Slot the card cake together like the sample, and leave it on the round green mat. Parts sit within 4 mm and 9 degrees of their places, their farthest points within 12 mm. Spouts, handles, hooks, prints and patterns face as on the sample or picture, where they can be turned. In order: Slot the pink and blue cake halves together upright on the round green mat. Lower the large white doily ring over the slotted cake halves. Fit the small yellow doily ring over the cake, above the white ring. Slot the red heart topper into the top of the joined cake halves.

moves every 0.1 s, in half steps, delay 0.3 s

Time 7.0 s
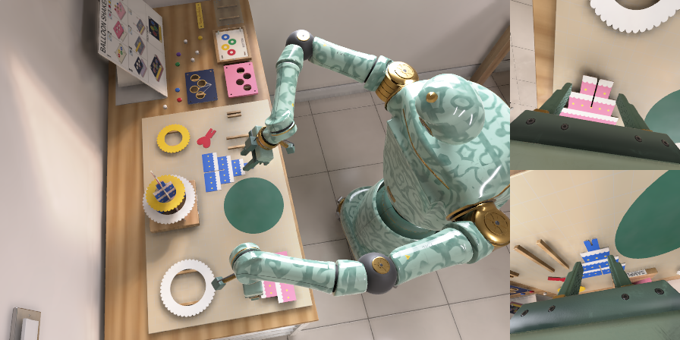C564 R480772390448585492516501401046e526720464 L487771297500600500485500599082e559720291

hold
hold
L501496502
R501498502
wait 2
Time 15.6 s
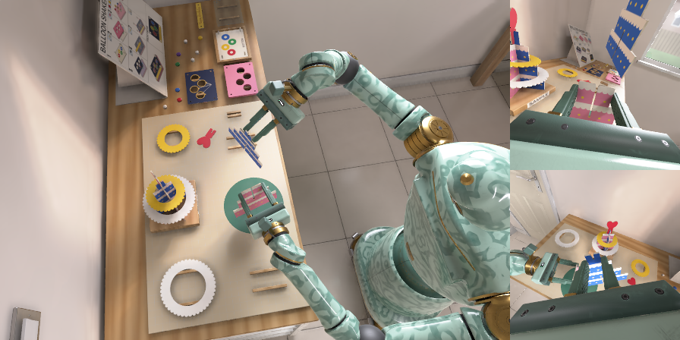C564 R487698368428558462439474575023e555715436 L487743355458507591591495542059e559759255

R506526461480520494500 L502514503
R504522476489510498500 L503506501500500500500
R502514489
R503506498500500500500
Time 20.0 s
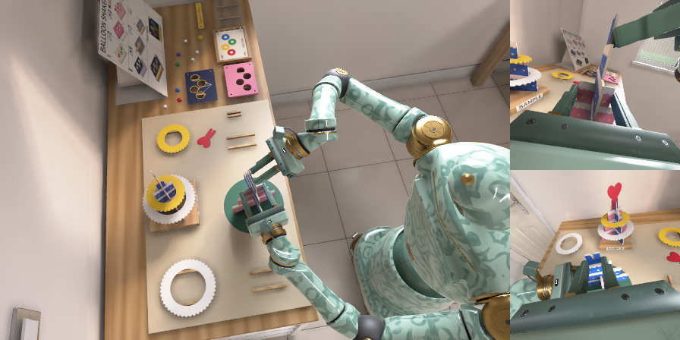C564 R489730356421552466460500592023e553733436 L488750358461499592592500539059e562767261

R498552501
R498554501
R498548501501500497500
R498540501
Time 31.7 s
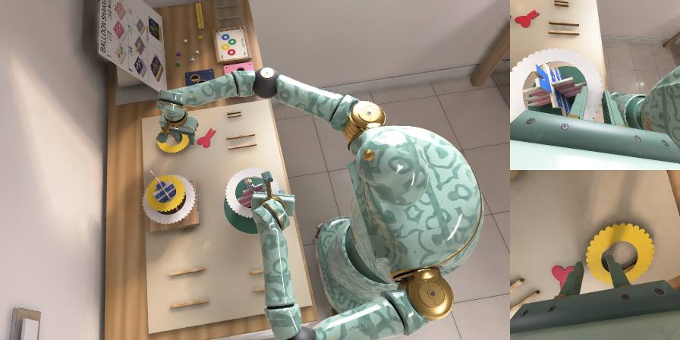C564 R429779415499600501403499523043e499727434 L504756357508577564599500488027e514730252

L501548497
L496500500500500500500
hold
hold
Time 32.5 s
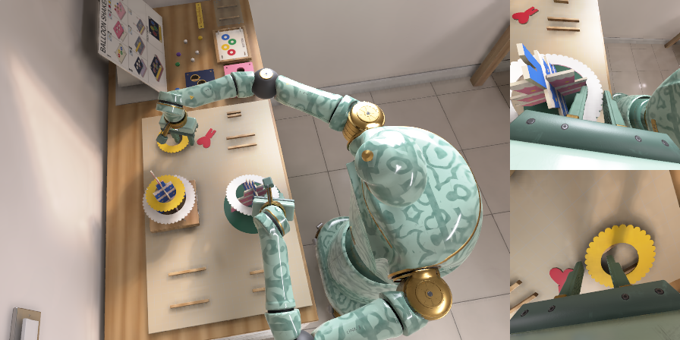C564 R428780415499600501403499523043e499728434 L504761357506575566599502488028e515734251

hold
hold
L500496500503500498500
L500494500507500496500
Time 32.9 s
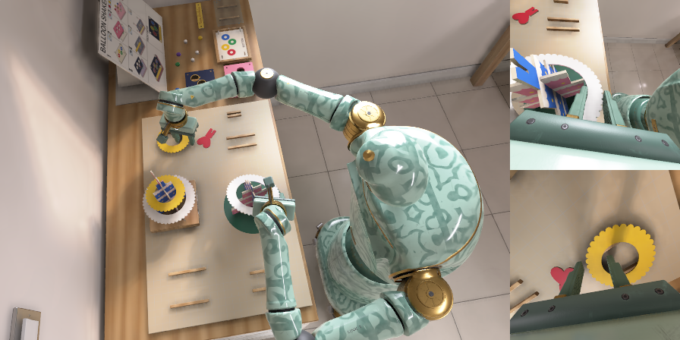C564 R429779415499600501403499523043e499728434 L504760357506575565599503488028e515734251

L500492500513498494500
L501490502518498491500
L499488503521498491500
L498490501518498491500
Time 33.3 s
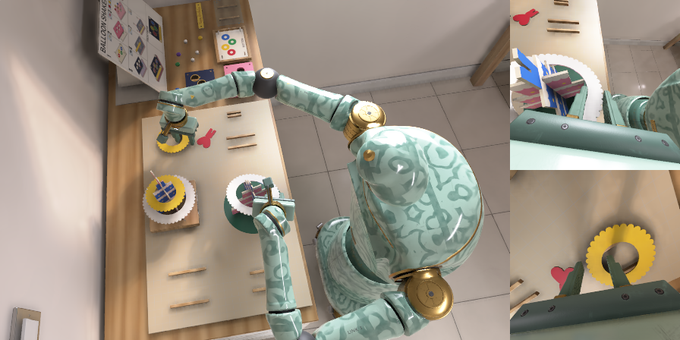C564 R429779415499600501403499523043e499727434 L504760356507574567599501488028e515735250

L500492500513498494500
L501494502508500497500
L501496502504500500500
hold
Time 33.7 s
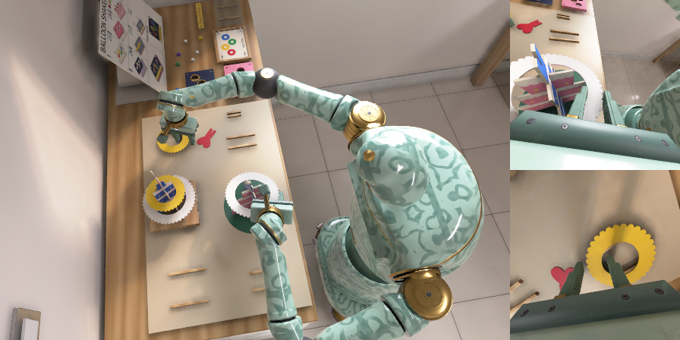C564 R429779415499600501403499523043e499728434 L504758357510564576599496490028e517742247

hold
L502498499502500499500
L501498497505500497500
L499498498508500495500
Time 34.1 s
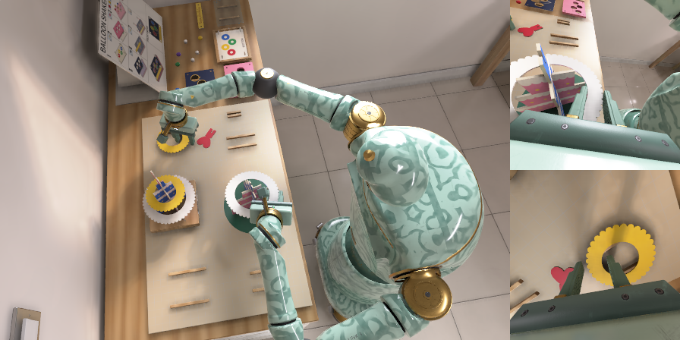C564 R429779415499600501403499523043e499727434 L504757357511560579599495490028e518744246

L499502498511500495500
L500508500511500495500
L503516501511500495500
L504524502508500495500
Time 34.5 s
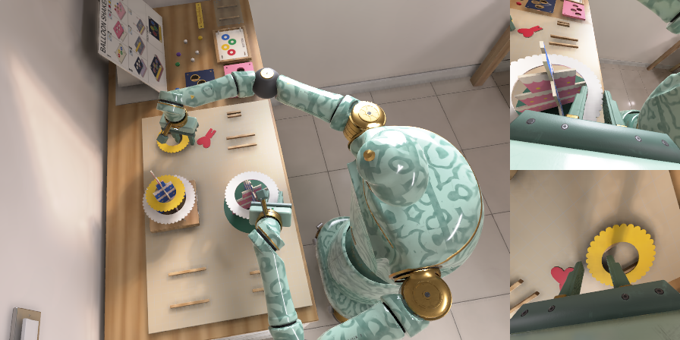C564 R429779415499600501403499523043e499728434 L504757357512558581599493490028e518746246

L504532502505500497500
L503532501
L503528501
L502518499
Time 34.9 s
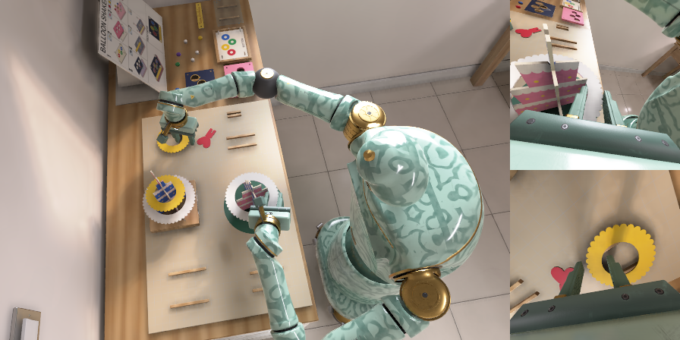C564 R429779415499600501403499523043e499728434 L504760357514551585599490489028e521752245

L500510500
hold
hold
hold
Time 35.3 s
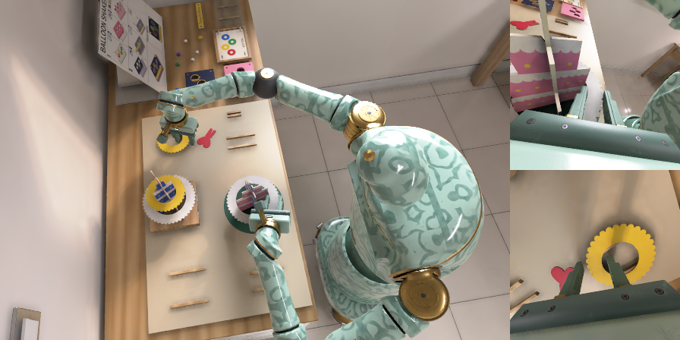C564 R429779415499600501403499523043e499728434 L504766357515550585599490489028e522756244

R502498499500500500460 L503500501502500499510
R502498499500500500460 L502500499502500499505
R501498502500500500460
hold
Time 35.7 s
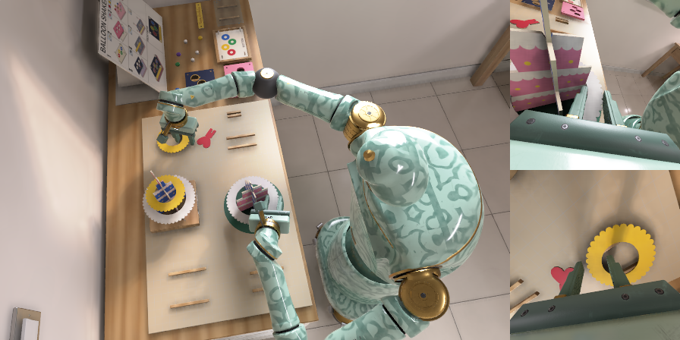C564 R429779415499600501403499523043e499728434 L504767357515550585599490489028e522756244

R502496499 L501496502
R502488499 L503490501
R508472495500496500500 L506478501
R518454488500490500500 L512466500
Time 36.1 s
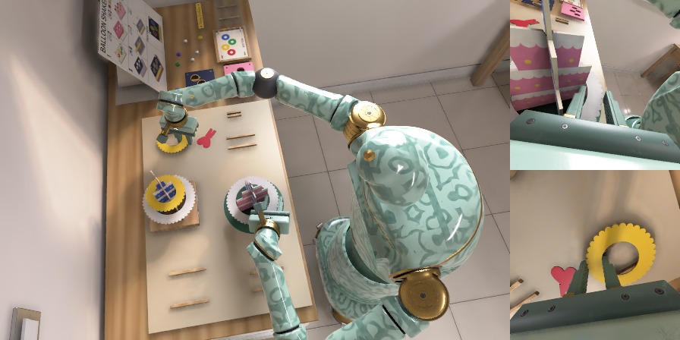C564 R429779415499600501403499522026e499727434 L504767357515549586599490489033e522757244

R533438477500480500500 L525452498
R548430464500470500500 L541442493
R559428455500464500500 L545438473
R566430450501460497500 L539438446
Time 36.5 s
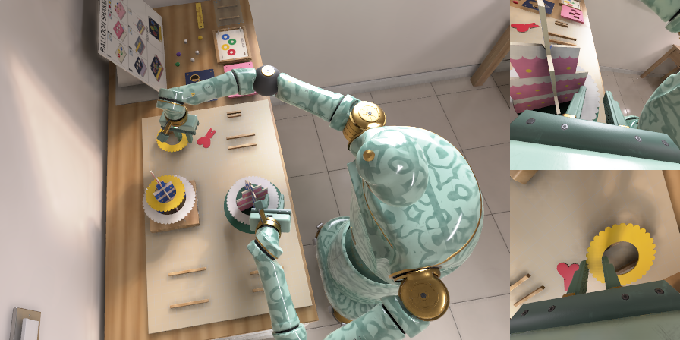C564 R430774413499600501402499519026e500725435 L505763357515549586599490489033e522755244

R570432446501458497500 L528446422
R571436444499456498500 L522456405
R574440445499454498500 L519466400
R574444445501454497500 L515474402
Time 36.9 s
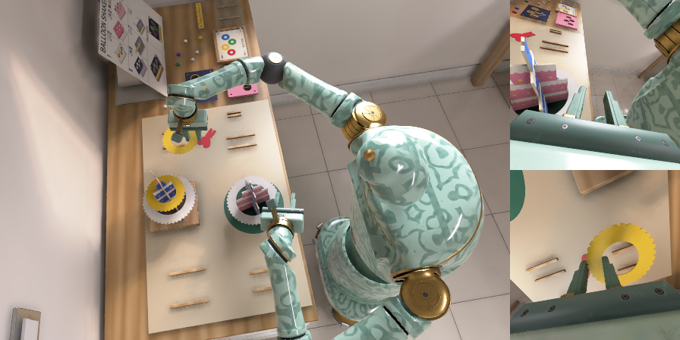C564 R442759405498600501400498494026e504717440 L513750351514549586599490489033e523749238

R575446442501452497500 L513482420
R575448439501450497500 L510490449
R578452440499450498500 L506494472
R580456439499448498500
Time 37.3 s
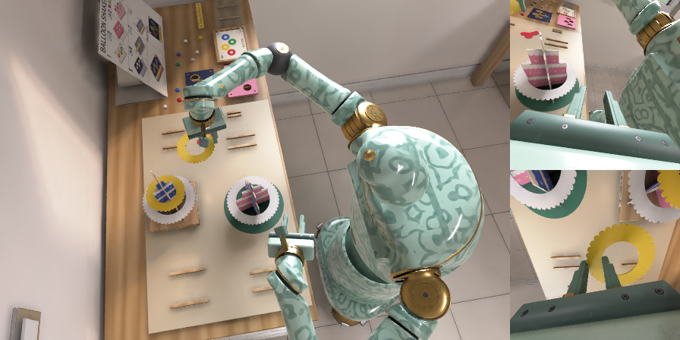C564 R457747393499600501407499462026e508709442 L517742330514549586599490489033e535746223

R581462438499446498500
R581470438501444497500
R575486442501446497500
R563510450499454498500
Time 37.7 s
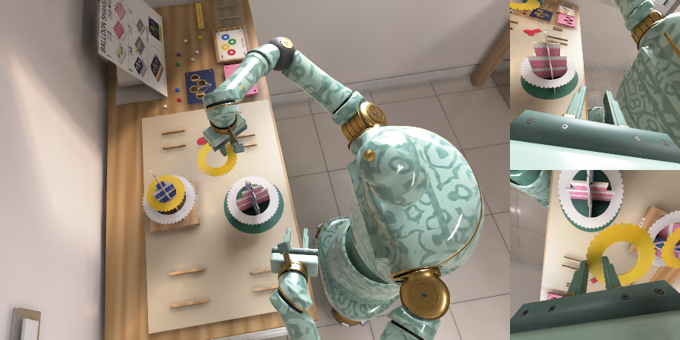C564 R473737380499600501427500431026e509703440 L518741323515549586599490489033e541745218

R544536465499466498500e479526485
R524554482499482498500
R510554493500492500500
R503538498
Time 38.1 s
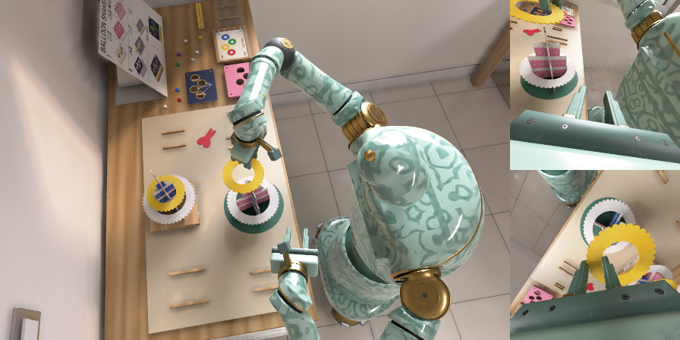C564 R488734368499600501458501409026e507699435 L518741323515549586599490489033e541745218

R502520499
hold
hold
hold
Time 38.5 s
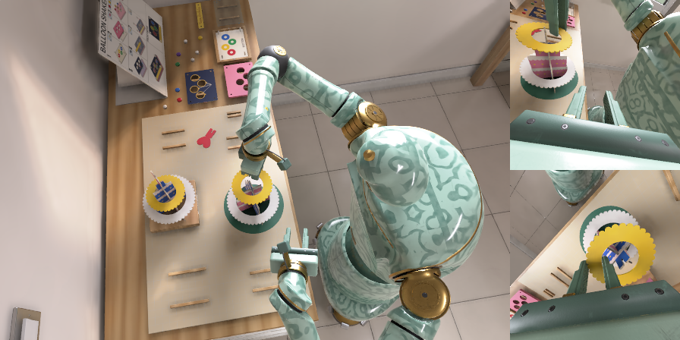C564 R491744366499600501466501406026e504706435 L518741323515549586599490489033e541745218

R502500499497504499500
R501502497496506498500
R501504497496506498500
R501502497497504499500
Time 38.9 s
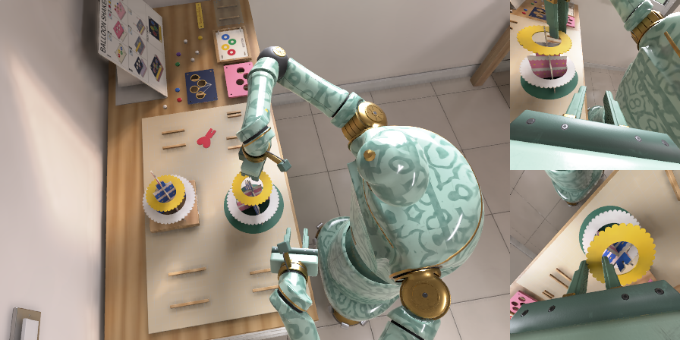C564 R491745366499600501466501406026e504707435 L518741323515549586599490489033e541745218

hold
R502500499
hold
hold
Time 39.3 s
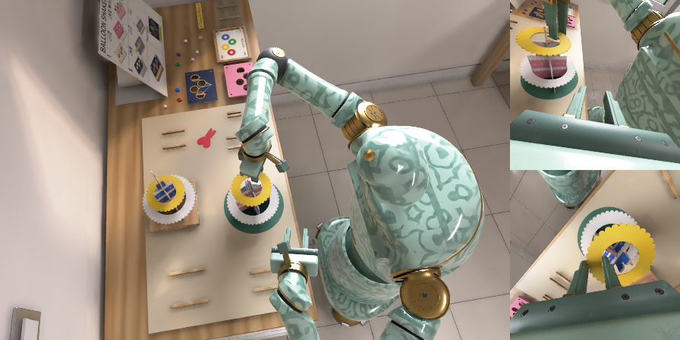C564 R491746365500600499462499407026e504708435 L518741323515549586599490489033e541745218

R502500499
R502506499
R500516500
R501528502501502502500
R501538502
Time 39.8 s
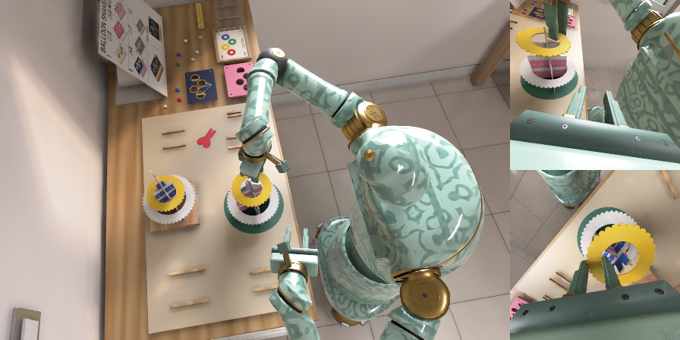C564 R491746365500600498462499407026e504708435 L518741323515549586599490489033e541745218

R501542502500500500500
R501534502
R500520500
R502508499
